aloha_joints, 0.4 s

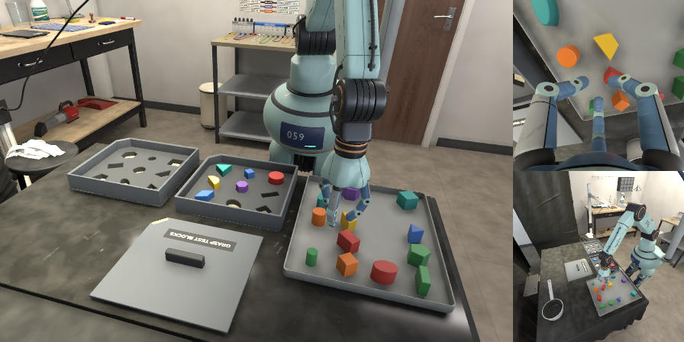R joints -17 38 97 -4 37 -26, 485 154 836, 0 0 -100, 71 71 0, 34, tips 0 -25 146, 22 12 147, -21 13 147. Torso joints 265. Base. Camera 1091 143 1280, -83 -23 -51, -29 96 3
[-0.290, 0.668, 1.686, -0.064, 0.649, -0.447, 0.24, 0.000, -0.025, 0.146, 0.022, 0.012, 0.147, -0.021, 0.013, 0.147, 0.265, 0.000, 0.000, 0.000]

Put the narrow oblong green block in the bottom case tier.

[-0.413, 0.824, 1.353, -0.076, 0.827, -0.462, 0.24, 0.000, -0.024, 0.146, 0.022, 0.012, 0.147, -0.021, 0.013, 0.147, 0.265, 0.000, 0.000, 0.000]
